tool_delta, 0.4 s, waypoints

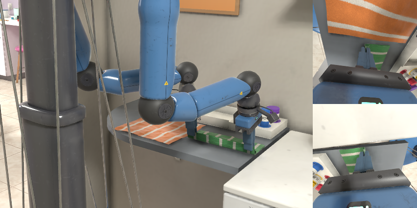R 305 536 1300, 12 98 18, -57 21 -79, 3. L 130 535 1425, 12 98 18, 57 -22 79, 3. Base. Camera 569, 0 29 96, 100 -1 0

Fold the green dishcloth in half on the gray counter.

R500509505500500500519 L501491506500500500517 B500500500
